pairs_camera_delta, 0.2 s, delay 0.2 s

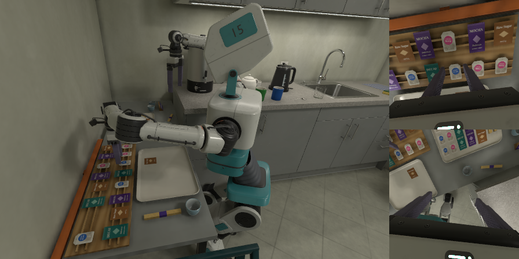R -110 -244 1106, -5 88 48, 31 -44 84, 128. L -372 139 952, -4 88 48, -22 -48 85, 53. Base. Camera 650, 5 -88 -48

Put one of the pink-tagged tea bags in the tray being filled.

R: position x=+0 y=+0 z=+0 | L: position x=-67 y=+13 z=-17 rotation rx=-0.1 ry=-0.2 rz=+0.4 | base forward=+0 left=+0 turn_left=+0.0
